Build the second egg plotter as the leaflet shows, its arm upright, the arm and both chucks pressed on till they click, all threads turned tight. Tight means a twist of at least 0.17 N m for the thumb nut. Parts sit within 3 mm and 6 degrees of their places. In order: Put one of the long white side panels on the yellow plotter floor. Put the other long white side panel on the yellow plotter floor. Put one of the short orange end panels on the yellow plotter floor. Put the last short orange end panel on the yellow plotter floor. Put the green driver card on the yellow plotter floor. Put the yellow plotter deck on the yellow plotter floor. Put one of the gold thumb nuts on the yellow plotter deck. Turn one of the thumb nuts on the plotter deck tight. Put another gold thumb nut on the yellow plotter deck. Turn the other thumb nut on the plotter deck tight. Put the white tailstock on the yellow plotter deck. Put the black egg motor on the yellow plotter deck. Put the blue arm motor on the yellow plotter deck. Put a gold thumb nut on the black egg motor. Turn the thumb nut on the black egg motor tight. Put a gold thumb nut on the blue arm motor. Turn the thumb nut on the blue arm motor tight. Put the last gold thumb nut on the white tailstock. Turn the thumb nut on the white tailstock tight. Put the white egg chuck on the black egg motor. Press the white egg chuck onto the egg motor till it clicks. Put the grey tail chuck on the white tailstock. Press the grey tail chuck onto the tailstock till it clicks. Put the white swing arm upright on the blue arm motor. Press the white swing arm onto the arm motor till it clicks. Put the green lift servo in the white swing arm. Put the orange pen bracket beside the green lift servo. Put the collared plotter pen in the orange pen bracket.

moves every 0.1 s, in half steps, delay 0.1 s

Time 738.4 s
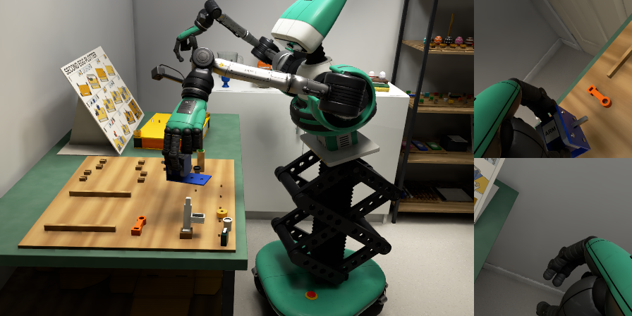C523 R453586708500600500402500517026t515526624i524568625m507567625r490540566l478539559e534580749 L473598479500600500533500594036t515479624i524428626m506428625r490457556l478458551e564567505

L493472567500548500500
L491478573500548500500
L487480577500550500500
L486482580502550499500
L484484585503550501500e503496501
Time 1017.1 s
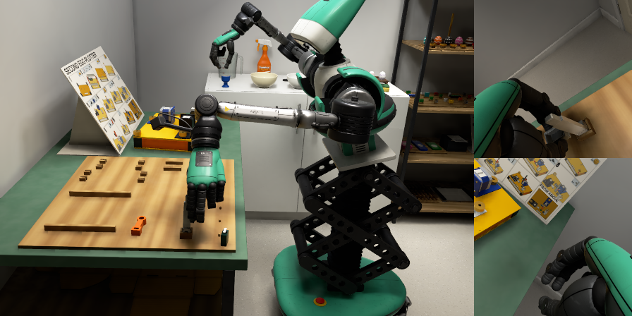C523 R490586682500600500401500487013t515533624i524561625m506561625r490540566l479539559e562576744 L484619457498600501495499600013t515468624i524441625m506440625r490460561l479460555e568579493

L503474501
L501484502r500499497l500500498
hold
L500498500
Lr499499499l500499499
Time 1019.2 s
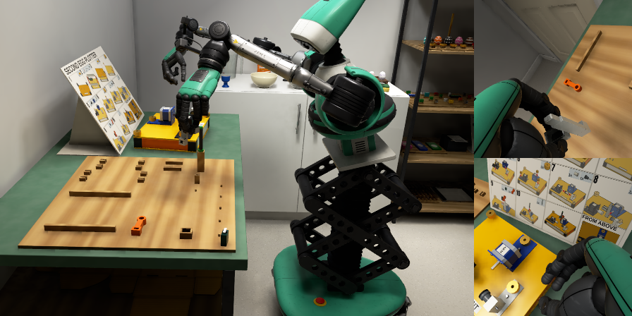C523 R450597655538576447407528474013t515533624i524561625m506561625r490540566l479539559e529577722 L477586503500600501551499586013t515468624i523441625m507440625r490458556l478458551e566568496

R486534494490500494500 L479492618502528499500e470470520
R496518497 L481494619502528499500
L480498617502528499500
L480498617502530499500
L480498617502530499500e463468533
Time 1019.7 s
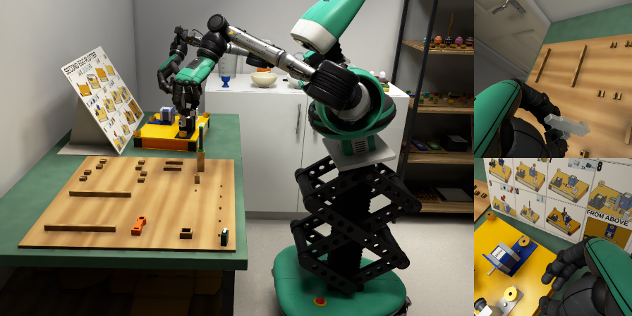C523 R447603653540571442409530472013t515533624i524561625m506561625r490540566l479539559e526581719 L472585533502600500571499570013t515468624i523441625m507440625r490458556l478458551e558561502

L480500617503528501500
L480500617503528501500
L480502617500528500500
L478502616500530500500e454478549
L478504616500530500500e456478553
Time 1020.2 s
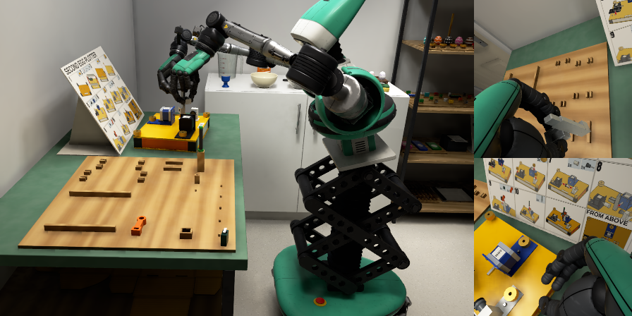C523 R447603653540571442409530473013t515533624i524561625m506561625r490540566l479539559e526581719 L468585562502600500586498550013t515468624i523441625m507440625r490458556l478458551e547554512

L479506615502532499500t503480494m498511495r500499500e457482555
L480510617502534499500e457490555
L479512615501534502500e457494556
L480518612501536502500e459500556
L482524607500538500500e462506552
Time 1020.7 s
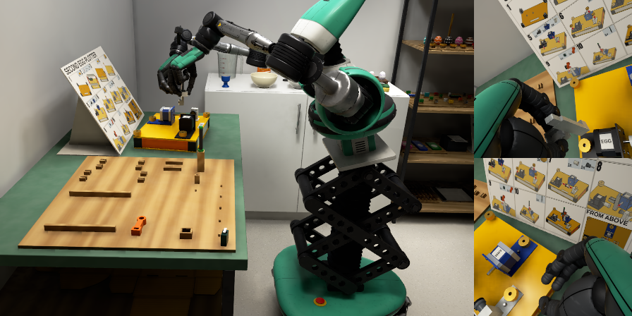C523 R447603653540571442409530473013t515533624i524561625m506561625r490540566l479539559e526581719 L463588592503600499597497524013t516468624i523440625m505441625r490457556l478458551e535550526

L484536594500538500500e466514543
L487546577500538500500e471520531
L489554556503532501500t501480493
L493560533503524501500
L494554514501514502500
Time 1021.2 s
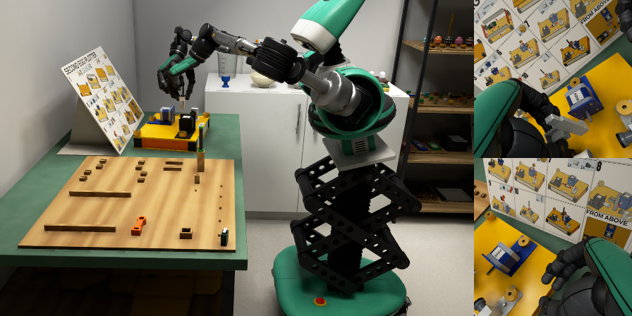C523 R447603653540571442409530472013t515533624i524561625m506561625r490540566l479539559e526581719 L460599612504600498600496493013t516468624i523440625m505441625r490457556l478458551e527554537

L497538504
L500520500
hold
hold
hold
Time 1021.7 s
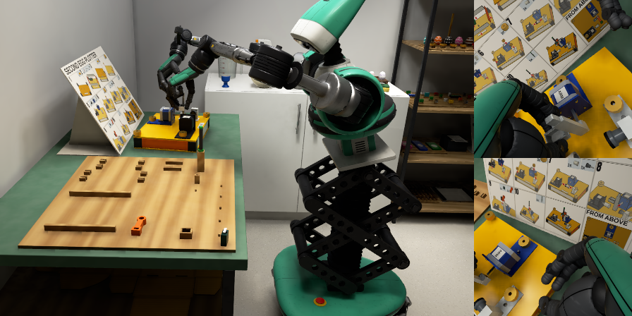C523 R447603653540571442409530472013t515533624i524561625m506561625r490540566l479539559e526581719 L459606613503600498599497489013t515468624i523440625m505441625r490457556l478458551e525558537

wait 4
L500498500499504498500
L498498501499506498500t500479493i499510497m500509496
L495498503498508496500
L493500504
L492498502499504498500
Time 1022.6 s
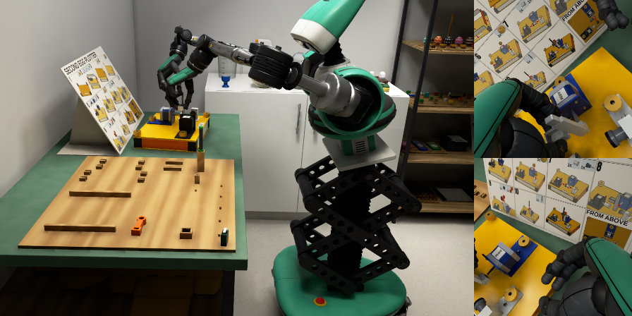C523 R447603653540571442409530472013t515533624i524561625m506561625r490540566l479539559e526581719 L458606614504600497599495485013t514468624i524441626m505440625r490457556l478458551e525558537

L492498502
hold
hold
hold
L500498500499498503500
hold
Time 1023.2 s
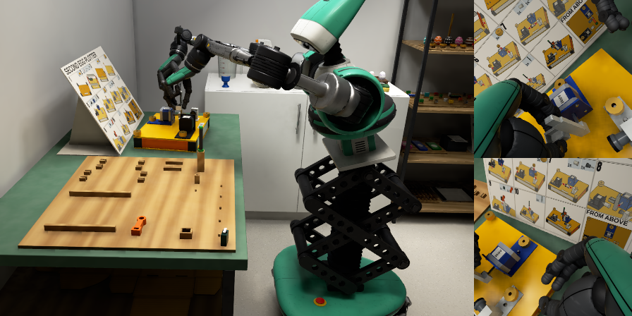C523 R447603653540571442409530472013t515533624i524561625m506561625r490540566l479539559e526581719 L457606614505600497599495484013t514468624i524441626m505440626r490457556l478458551e524559538

L501500502499496503500
hold
Lt502480492m500511495
L500498500
hold
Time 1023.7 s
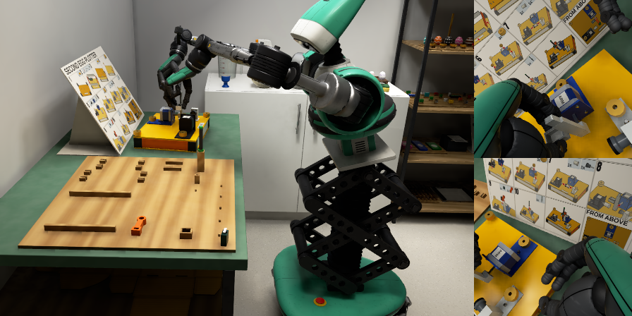C523 R447603653540571442409530472013t515533624i524561625m506561625r490540566l479539559e526581719 L457606614503600496599496486013t514468624i524441626m506440626r490457556l478458551e524558538

hold
hold
L497498499501498502500t502482494m500510495
L496498500501496502500t502483495i498508497m500509496
L493500499500496504500t502484495
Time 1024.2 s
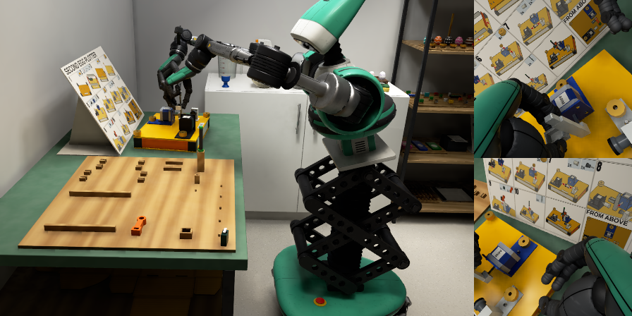C523 R447603653540571442409530472013t515533624i524561625m506561625r490540566l479539559e526581719 L457606614503600496599497487013t514468624i524441626m506440626r490457556l478458551e524558538

L494500501500496504500t502488497i499506498m499507497
Lt500496499i500502499m500502499
Lt499500500i501500500m500499500e503494501
Lt500501500i500498500m500498500
L502498499t500501500i500498500m500498500
